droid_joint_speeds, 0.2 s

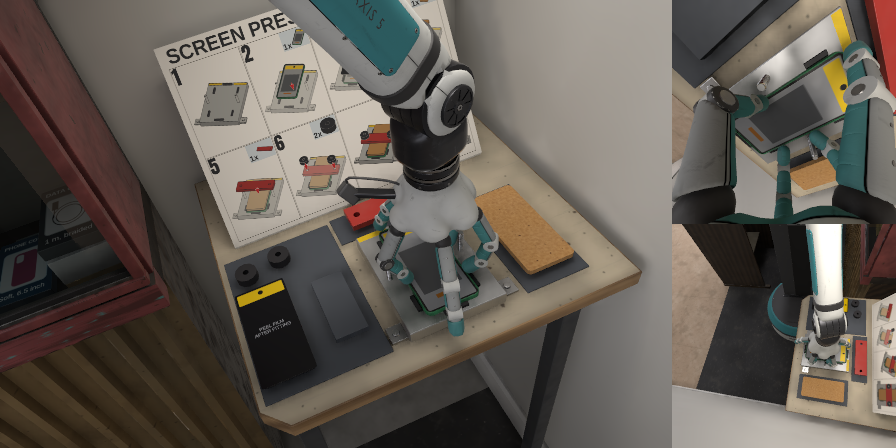R joints -19 61 86 0 34 16, 614 191 37, 0 0 -100, 100 5 0, 67, tips 0 -42 145, 96 -31 142, 25 35 146, -24 32 146, -97 -31 141. Torso joints 858. Camera 423 -204 575, 13 69 -71, 92 -35 -17

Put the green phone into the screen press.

[0.00, 0.00, 0.00, 0.00, 0.00, 0.00, 0.56, 0.000, -0.006, 0.003, 0.024, -0.005, -0.015, 0.004, 0.005, 0.005, -0.010, 0.012, 0.005, -0.022, -0.008, -0.017, 0.000]
